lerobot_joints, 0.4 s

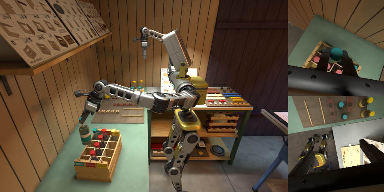R joints 6 138 21 90 -39 111 -164, 301 -356 508, 0 0 -100, 0 -100 0, 110. L joints 109 41 -96 56 -97 73 27, 666 371 351, 55 11 -83, 20 -98 0, 28. Torso joints 472. Base. Camera 385 1064 826, -5 -89 -45, -100 6 0
{"right_j1.pos": 6.3, "right_j2.pos": 137.7, "right_j3.pos": 21.1, "right_j4.pos": 89.5, "right_j5.pos": -38.7, "right_j6.pos": 110.5, "right_j7.pos": -163.9, "right_grip.pos": 100, "left_j1.pos": 109.2, "left_j2.pos": 40.8, "left_j3.pos": -95.9, "left_j4.pos": 55.7, "left_j5.pos": -96.9, "left_j6.pos": 72.8, "left_j7.pos": 26.9, "left_grip.pos": 25, "t1.pos": 471.9, "forward.pos": 0.0, "left.pos": 0.0, "turn_left.pos": 0.0}

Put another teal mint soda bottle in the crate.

{"right_j1.pos": 6.3, "right_j2.pos": 137.7, "right_j3.pos": 21.1, "right_j4.pos": 89.5, "right_j5.pos": -38.7, "right_j6.pos": 110.5, "right_j7.pos": -164.0, "right_grip.pos": 100, "left_j1.pos": 107.6, "left_j2.pos": 40.0, "left_j3.pos": -96.2, "left_j4.pos": 56.1, "left_j5.pos": -97.6, "left_j6.pos": 71.2, "left_j7.pos": 28.6, "left_grip.pos": 16, "t1.pos": 472.0, "forward.pos": 0.0, "left.pos": 0.0, "turn_left.pos": 0.0}
